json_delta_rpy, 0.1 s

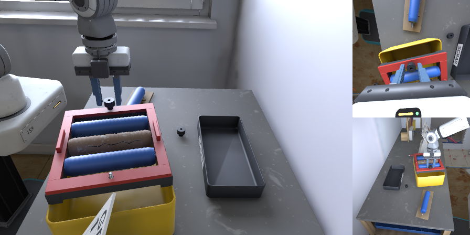R 484 -112 170, 0 0 -100, 97 23 0, 33. Camera 713 -589 482, -11 81 -58, 99 16 3

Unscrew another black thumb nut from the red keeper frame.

{"arm": {"position": {"x": 0.1, "y": 0.0, "z": 0.0}, "rotation": {"roll": -0.2, "pitch": 0.6, "yaw": -12.3}}}
